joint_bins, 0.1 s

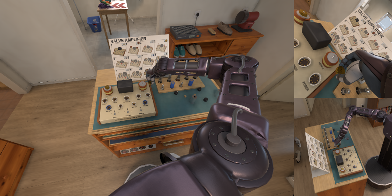R joints 75 73 -93 103 52 -48 53, 509 -345 126, 0 0 -100, 99 -12 0, 19, tips 13 23 104, 20 55 105, 5 55 105, -8 35 47, -18 34 43. Torso joints 760. Base. Head -35 53. Camera 112 -46 614, 50 -34 -80, -57 -82 0

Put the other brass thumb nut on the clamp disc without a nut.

130 120 129 119 140 131 110 15 128 128 128 128 128 128 128 128 128 128 128 128 128 128 128 128 128 128 128 128 128
